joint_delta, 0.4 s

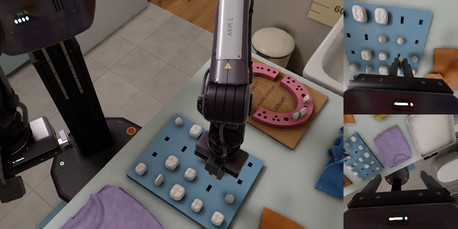R joints 133 22 -123 94 -74 39 155, 488 -134 332, 1 1 -100, 1 -100 -1, 110. L joints 93 34 -113 75 -70 9 70, 549 210 99, 1 0 -100, 89 45 1, 13. Torso joints 791. Base. Camera 788 -42 831, -50 27 -82, 49 87 -1

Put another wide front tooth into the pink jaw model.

R498498499498501500500500 L533614465525502514425487 B500500500
